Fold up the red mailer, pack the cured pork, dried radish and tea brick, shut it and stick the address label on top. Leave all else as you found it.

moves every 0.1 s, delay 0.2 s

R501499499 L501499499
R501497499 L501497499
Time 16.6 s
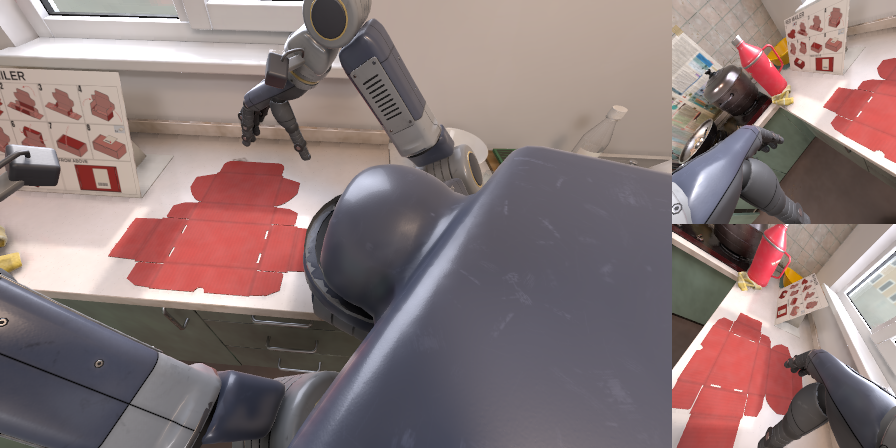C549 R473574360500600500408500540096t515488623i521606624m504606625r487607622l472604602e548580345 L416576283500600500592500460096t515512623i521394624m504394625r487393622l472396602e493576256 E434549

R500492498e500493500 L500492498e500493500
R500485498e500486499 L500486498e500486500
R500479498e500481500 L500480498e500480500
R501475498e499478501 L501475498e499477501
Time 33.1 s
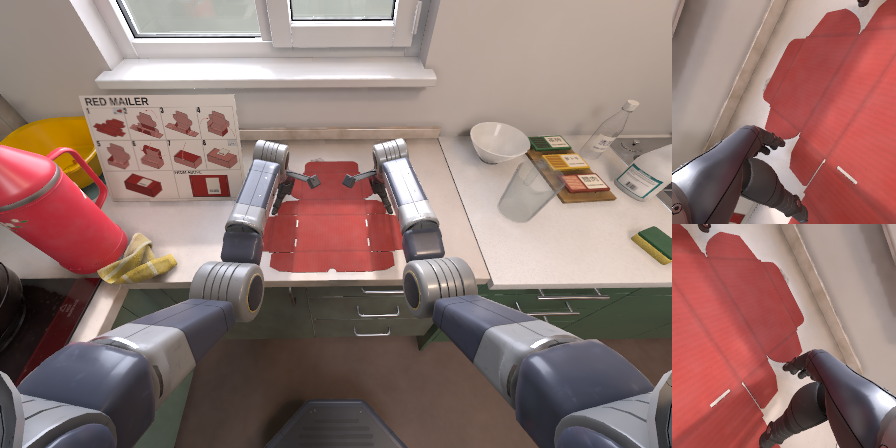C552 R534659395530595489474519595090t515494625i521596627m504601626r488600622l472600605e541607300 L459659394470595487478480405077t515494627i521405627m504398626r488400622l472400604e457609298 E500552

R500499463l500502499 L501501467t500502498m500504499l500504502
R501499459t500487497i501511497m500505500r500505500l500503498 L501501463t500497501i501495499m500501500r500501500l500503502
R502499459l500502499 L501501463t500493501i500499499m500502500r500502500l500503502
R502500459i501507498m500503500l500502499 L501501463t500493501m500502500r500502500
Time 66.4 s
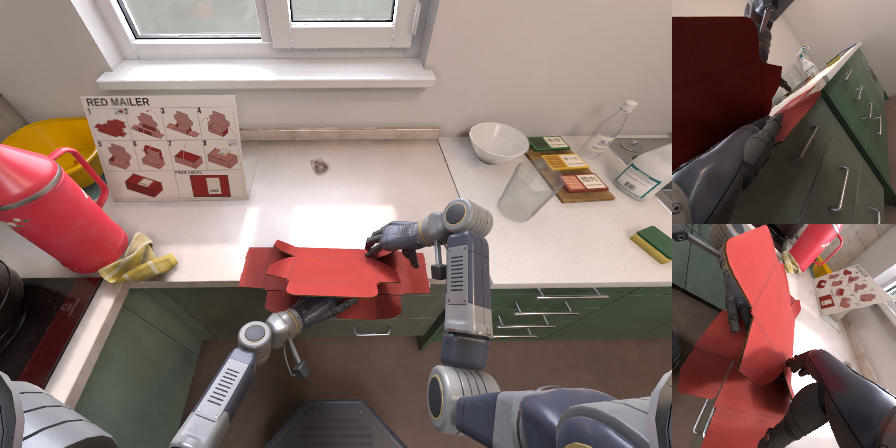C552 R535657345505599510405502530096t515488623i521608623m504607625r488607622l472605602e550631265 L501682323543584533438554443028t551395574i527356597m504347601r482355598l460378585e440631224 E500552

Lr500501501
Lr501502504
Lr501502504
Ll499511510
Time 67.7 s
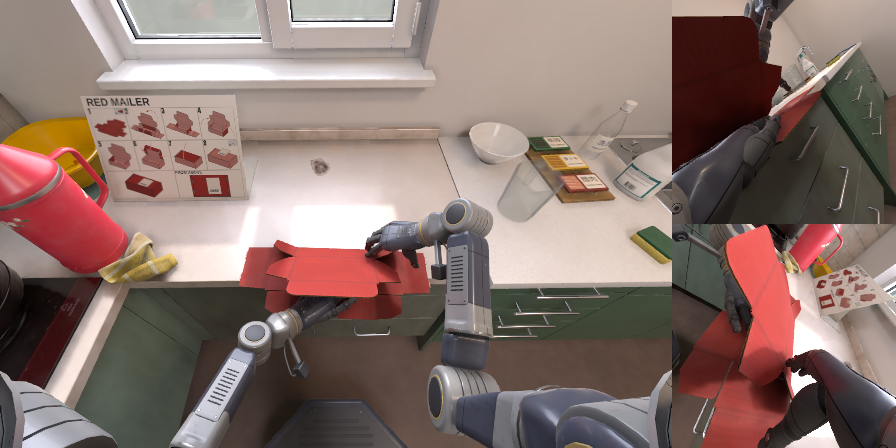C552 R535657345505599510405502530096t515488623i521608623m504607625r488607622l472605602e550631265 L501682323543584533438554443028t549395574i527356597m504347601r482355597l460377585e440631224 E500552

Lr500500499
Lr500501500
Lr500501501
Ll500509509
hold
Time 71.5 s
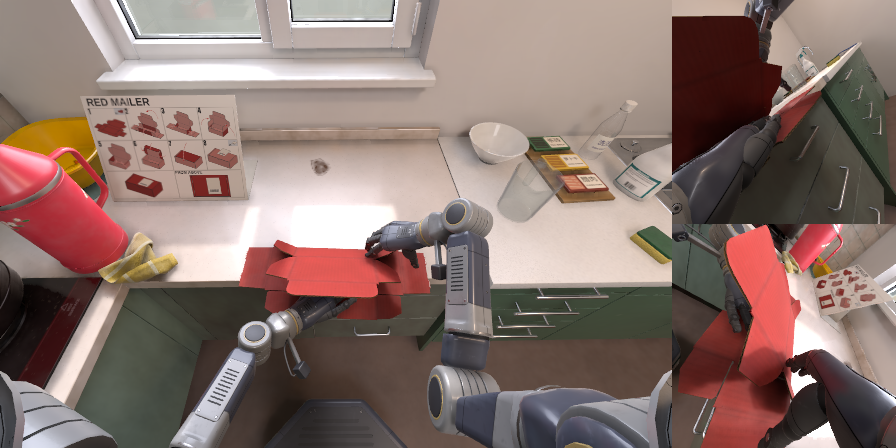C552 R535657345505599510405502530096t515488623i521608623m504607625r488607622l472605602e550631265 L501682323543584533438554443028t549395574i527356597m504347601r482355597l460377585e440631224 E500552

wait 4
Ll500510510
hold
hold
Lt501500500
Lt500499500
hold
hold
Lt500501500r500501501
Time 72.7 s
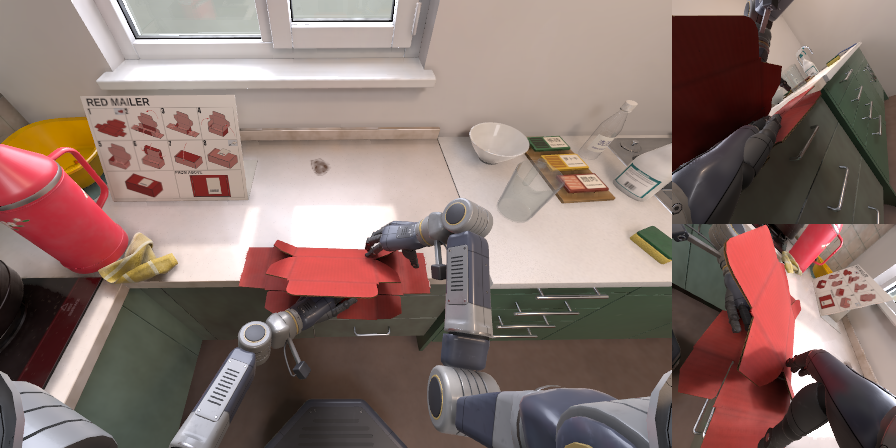C552 R535657345505599510405502530096t515488623i521608623m504607625r488607622l472605602e550631265 L501682323543584533438554443028t550394574i527356597m504347601r482355597l460377585e440631224 E500552

Lt502501500
Ll500511510
hold
hold
Lt500500501
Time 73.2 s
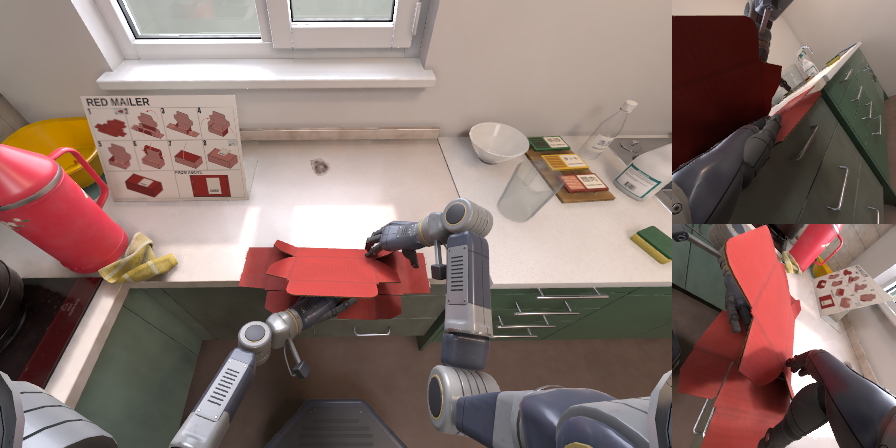C552 R535657345505599510405502530096t515488623i521608623m504607625r488607622l472605602e550631265 L501682323543584533438554443028t551395574i527356597m504347601r482355597l460377585e440631224 E500552

hold
Lr499501501
hold
Lt500501500
Ri509497501 Lt501501500
Lr500501501
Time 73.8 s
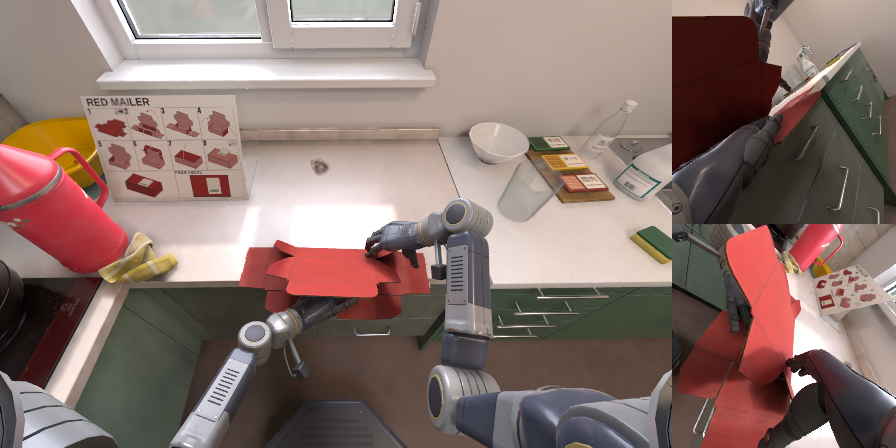C552 R535657345505599510405502530096t515488623i521608623m504607625r488607622l472605602e550631265 L501682323543584533438554443029t552395575i527356597m504347601r482355597l460377585e440631224 E500552

Lt499499499
hold
Lt497498499r500501502l501510510
hold
Lr500501501
Lt500501500r500501501
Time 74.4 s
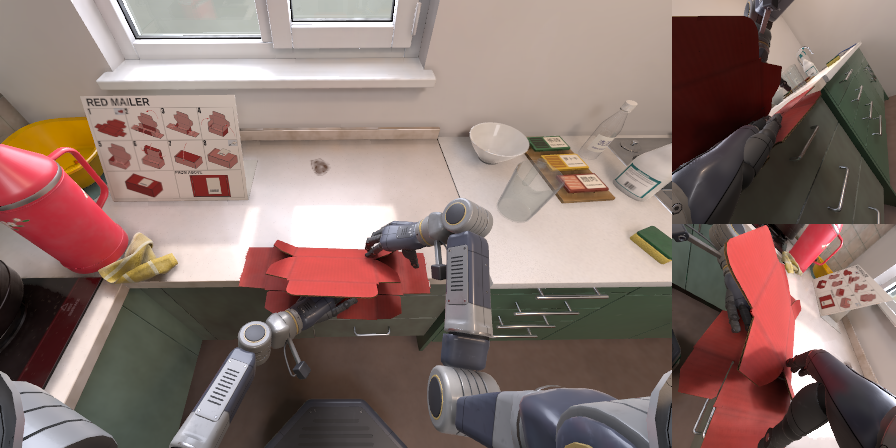C552 R535657345505599510405502530096t515488623i521608623m504607625r488607622l472605602e550631265 L501682323543584533438554443028t550394574i527356597m504347601r482355598l460377585e440631224 E500552

Ri510497501 Lt502501501
Lt503502501
hold
Lt499500500
Lt498499500l500510509
Lt497499500
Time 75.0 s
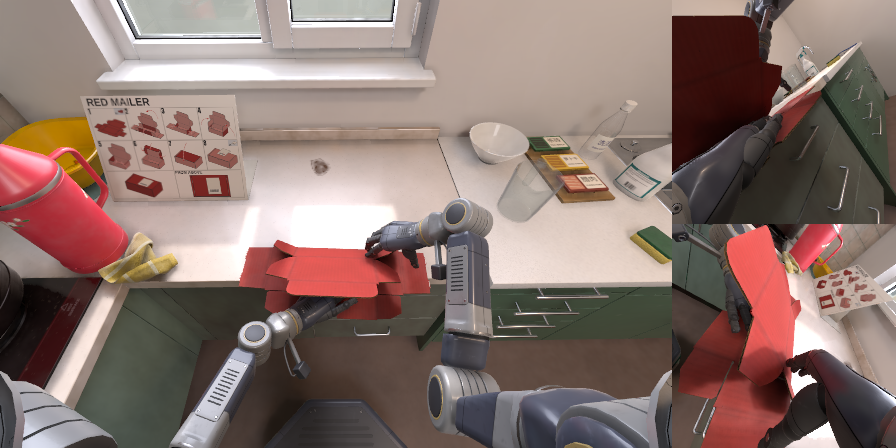C552 R535657345505599510405502530096t515488623i521608623m504607625r488607622l472605602e550631265 L501682323543584533438554443029t551395575i527356597m504347601r482355597l461377585e440631224 E500552

hold
R499506496495499496500 Ll500510510
R499498500492502496500
R499493506490503498500
R499490513490501500500i507498500 Lt500499499l500511510
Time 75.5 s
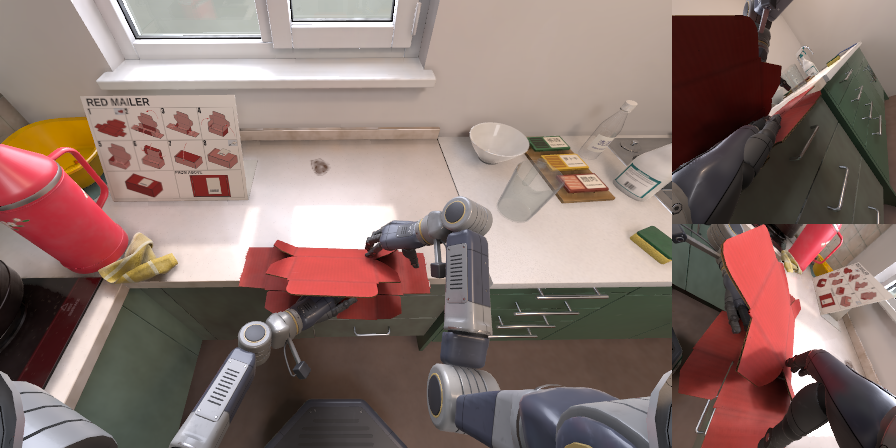C552 R535655345506600506405504532096t515488623i524607624m504607625r488607622l472605602e549630268 L501682323543584532438554443028t549394575i527356597m504347601r482355597l460377585e440631224 E500552

R501490518489500502500i506500499
R502492521487501503500i503503498e497480539
R502496521486501504500i500505498 Lt501501500
R501499520486501505500i498506498 Lt502501500
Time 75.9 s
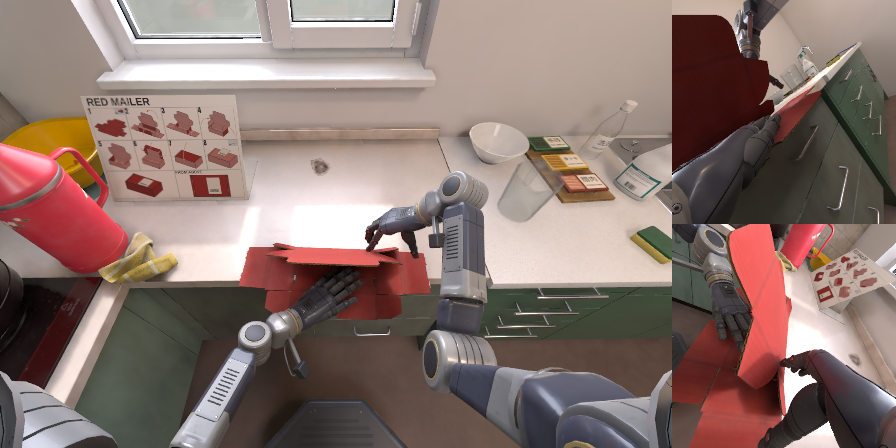C552 R535652352503599488406507533096t515488623i531602625m504607625r488607622l472605602e549624282 L501682323543584533438554443027t550394574i527356597m504347601r482355597l460377585e440631224 E500552

R502502519486501505500i497507497 Lt503502501
R502504518486501505500i493503499 Lt502501501
R501503513489501504500i493501500
Ri495500500 Lt499500500
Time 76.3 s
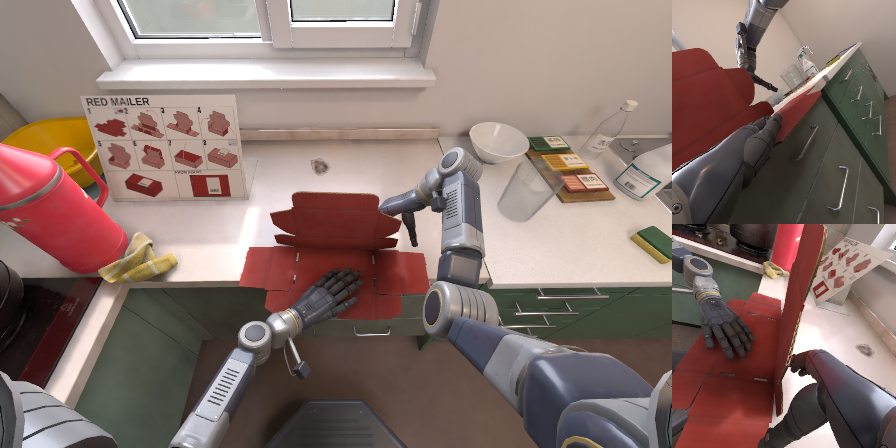C552 R536652359496594466406507533096t515487623i526606624m504607625r488607622l472605602e551612298 L501682323543584533438554443029t552395574i527356597m504347601r482355598l460377585e440631223 E500552

hold
hold
R500500500
R503501500t500501500r500498500l500498501 L500506497r500501500
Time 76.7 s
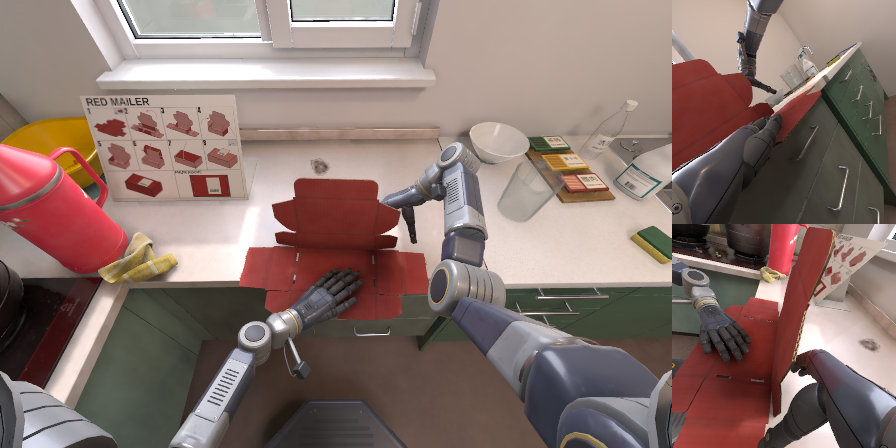C552 R536652361494592462406507533096t515488623i521606624m504607625r488607622l472605602e552609300 L501682323543584533438554443029t550395574i527356597m504347601r482355598l460377585e440631223 E500552

R517501500503497500500t500510503i500495502m500497501 L499497496494501502500t501500500
R533501499505495499500t500503501i500497501m500496500r500497500 L497486495493502504500
R540501499506494499500t500502501i500496501m500495500r500497500l500498501 L496480495491500507500t501500500
R540501498507494499500t500502500i500496500r500495500 L495476496490498510500t502500500r500499500
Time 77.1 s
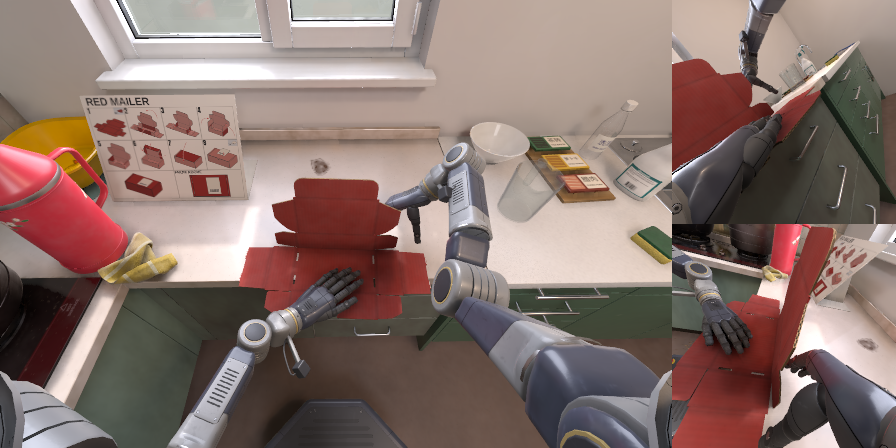C552 R543653361496594466405507530095t515493625i521602625m504604626r488604622l472602603e555609300 L500679321541587528436550442029t551395574i527356597m504347601r482356598l460383591e439631222 E500552

R537501496507494499500m500496500r500496500 L494474499490497512500t503501500l501497498
R532501493507494499500t500507502i500497501m500499500r500495500l501496502 L493475500490495512500t503501500l500492493
R517501484510495498500t501522502i500490502m500494500 L493478498492492510500
R502502475513495497500t500502500i500496500m500496500r500495500l500499501 L493480495495489507500l499494494
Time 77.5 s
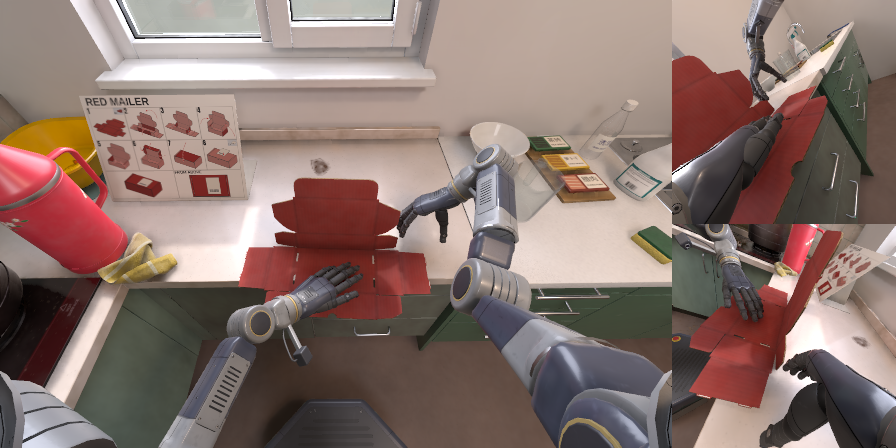C552 R560653360500597476402505521088t515496625i521598626m504600626r488599622l472600605e563609299 L497669320525596516432529433029t554396574i527356597m504347601r482355597l461383591e439631223 E500552

R496501470514495497500t500495498i500501499m500496500l500499500 L493482491497487505500
R495500469514495498500t500492498i500502499m500496500r500495500l500496502 L494483490499485504500
R495501469514495498500t500499499i500499499m500496500 L495483491499484504500
R496502472512495498500t500502499m500496499l500496502 L496484493499485503500
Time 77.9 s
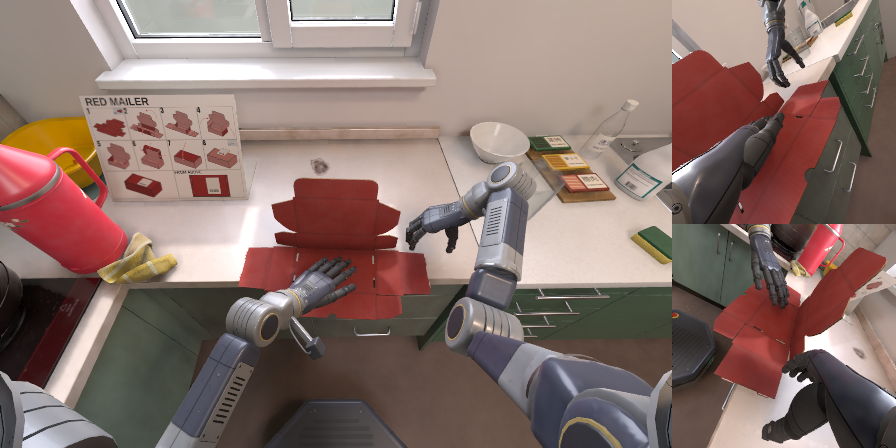C552 R560654349504600497401505515080t515500625i521595626m504594626r488593622l472597606e558623283 L494661317513598515444519419030t555396574i527356597m504347601r482355598l460377585e438630221 E500552

R497501483507497498500t500503500i500497500m500498500 L497490496500491502500
Rt500510501i500495501m500497500
Rt500502500i500498500m500499500
Rt500510500i500496500m500497500
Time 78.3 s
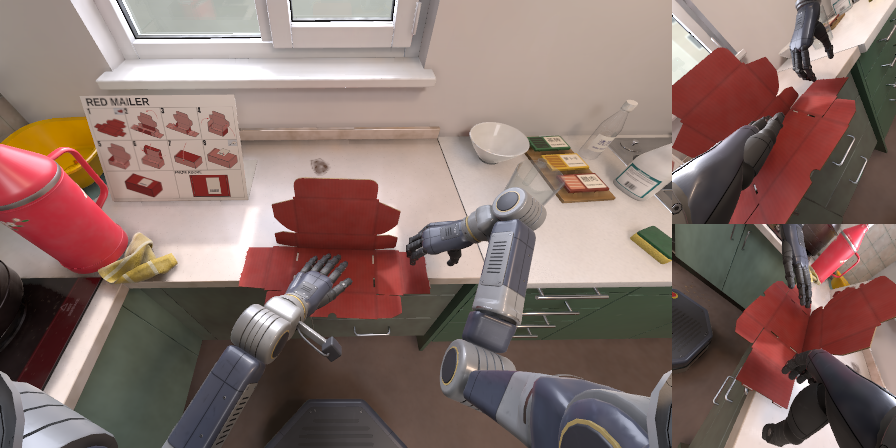C552 R559654342507599510401506511071t515504625i521590626m504590625r488591622l472593608e556628273 L492656316508598516456517412030t555396574i527356597m504347601r482355598l460377585e438630220 E500552

Rt500496499i500501499m500501500
hold
hold
R501500499t500498500i500501500
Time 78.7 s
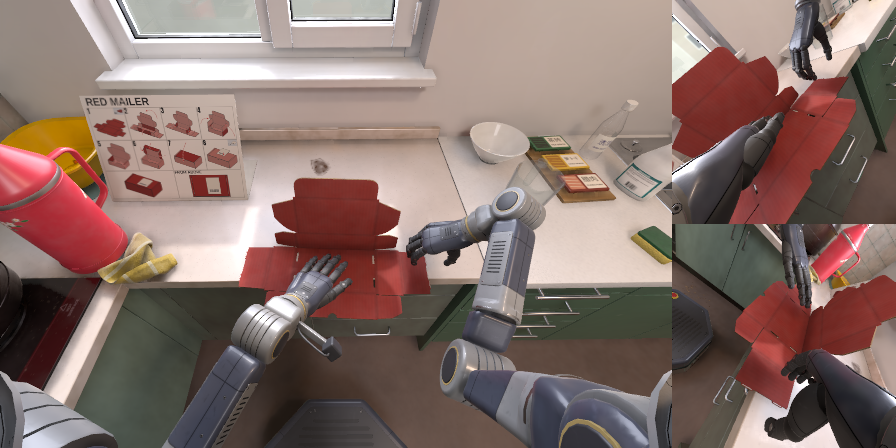C552 R559655342507599509401506511069t515506624i521589625m504590625r488591622l472593608e556628273 L492657316508598515456517412030t555396574i527356597m504347601r482355598l460377585e438630220 E500552

hold
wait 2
Lt504502501i500502502m500500501
Lt519519511i498510510m500506507r500502502
Lt521547530i496522519m500520516r502511510l502503504
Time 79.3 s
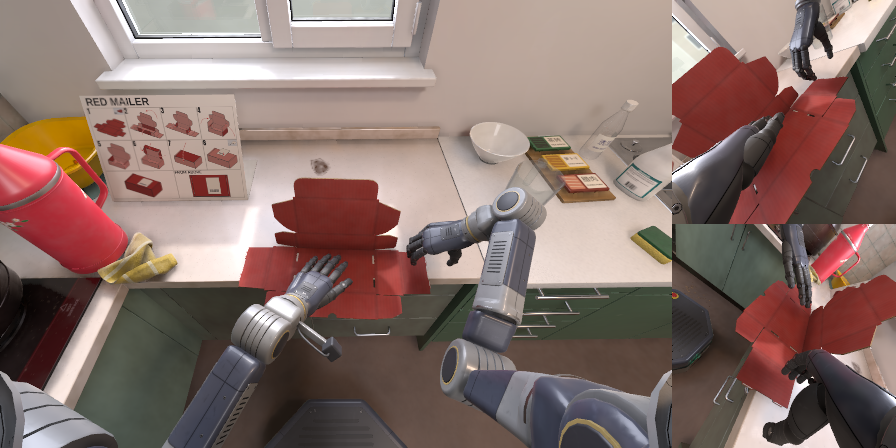C552 R559655342507599509401506511072t515504624i521590625m504590625r488591622l472593608e556628273 L492657316508598515456517412030t555396574i527356597m504347601r482355598l460377585e438630220 E500552

Lt499575543i495530522m500536520r503522517l506509510
Lt456588539i497522514m500536515r504527518l508511511
Lt442569520i498516508r503521511l508512510
Lt460540502m500512502r502516507l505507506
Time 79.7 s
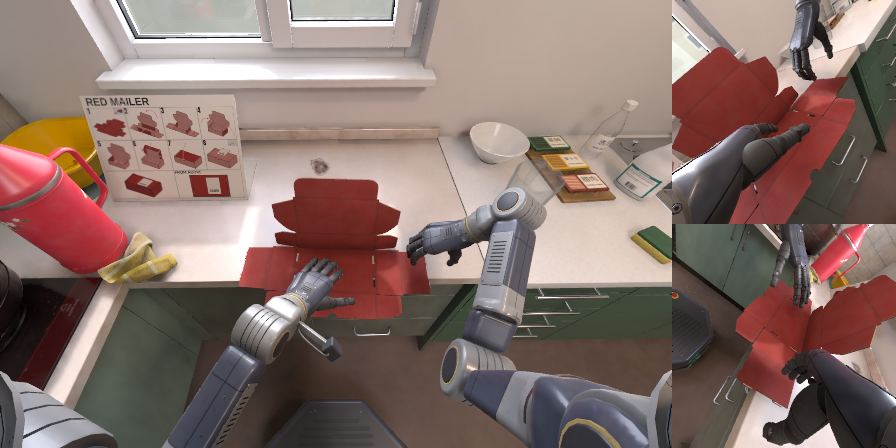C552 R559655342507599509401506511072t515504624i521590625m504590625r488591622l472593608e556628273 L492657316508598515456517412062t571456613i522383619m504376621r485372612l464383592e438630220 E500552

Lt484518497i500502501r501509503
Lt492506498m500502500l502504503
R492500500501499500500t500503500i500497500m500499500r500498500l500498501 L499500499503497500500t494500500i500502501m500503500r500504500l502505503
R480501501503499500500t500512500i500493500m500497500 L496499498508492499500
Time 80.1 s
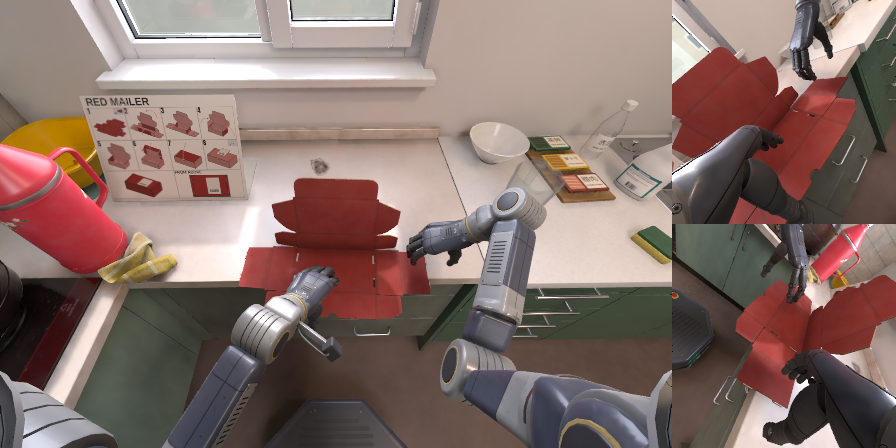C552 R559655342507599509401506511072t515504624i521590625m504590625r488591622l472593608e556628273 L492657316508598515456517412096t520511623i521394624m504394625r487392621l470392600e438630220 E500552

R472501500505499500500t500503500i500498500m500499500r500496500l500497501 L494498497511489498500t498495501i500501500m500501500r500504500l501504502
R470501500505498500500t500514499i500492500m500494499 L495498496512489498500t499490503i500503501m500502501
R470501501505498499500t500498500i500499500m500496500r500496500l500497500 L495499495512489499500t500496500i500504500m500504500r500504500l500500501
R470502501505498499500 L496499495512489499500t500490502i500507502m500503500l500502502
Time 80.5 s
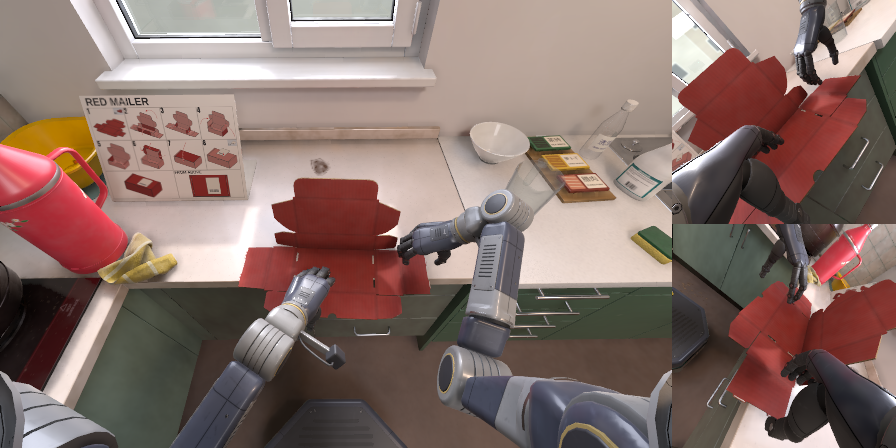C552 R550655343507599514401505510061t515510624i521586625m504588625r488588622l472590609e554630269 L491656316507596528467529410096t515508624i521396625m504396625r488397621l472398603e436626212 E500552

R470502500505498500500t500497500i500499500r500497500l500497500 L496499495512489499500t501480501i500512502m500505500r500505500l500505502e511489477
R470502500504499500500t500499500i500499500m500498500 L496500495512488499500t500500499i500503499m500505500l500503502e514489479
R470501501504499500500t500503500i500498500m500499500r500497500l500497500 L497501495512488499500t500497500i500501500m500503500r500504500l500503502e515489482
R471501501505498500500t501517498i500491499m500495499 L498501495512489499500t500508498i500496498m500502500r500503500e509493490
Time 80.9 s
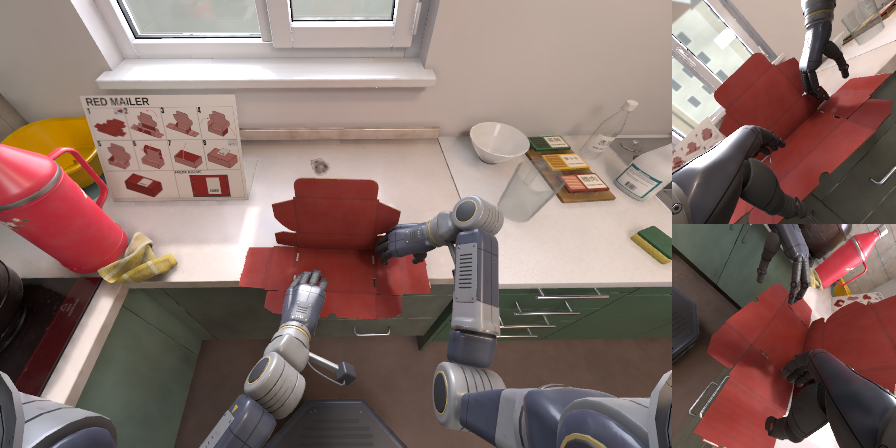C552 R537656344507597521400506507057t515511624i521582625m504584625r488584622l472586609e551631264 L489656314502589546483545412072t515491626i521407627m504401625r488402621l472402605e440621201 E500552

R471502500505498500500t500501500i500499500m500499500r500496500l500497500 L499505497510492499500t500502499i500502499m500505500r500505500e501499499
R470502500505498500500t500512499i500493500m500495500 L499514500506496499500i500502499l500503501e497505506
R470501501505498499500t499497501i500500501m500497501r500497500l500497500 L499522503t500498500i500505500m500505500r500504500l500504501
R470501501505499499500t500504500i500497500m500499500r500497500l500497500 L499524504t500495500m500501500l500502501
